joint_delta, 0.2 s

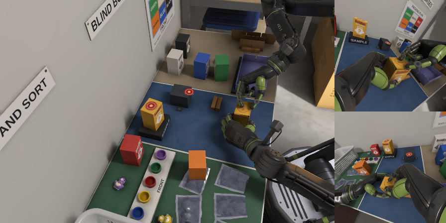R joints 69 47 -86 133 18 -69 141, 459 -51 106, 31 71 -64, 89 -45 -7, 8, tips 15 31 124, 16 64 125, 6 43 73, -10 40 64, -21 39 58. L joints 41 29 -53 87 104 -40 7, 476 -39 45, -38 -80 -46, -87 48 -12, 47, tips 15 -15 125, 21 -78 125, 4 -77 126, -13 -75 122, -27 -74 109. Torso joints 352. Base. Camera 731 529 789, -1 -66 -75, -99 10 -7

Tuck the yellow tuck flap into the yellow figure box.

R504508509485542527492499t499501500i499499500m500500500r500500500l499500501 L500500500500500500500485t500494499i500502500m500502500r500502500l500500500 B500500500
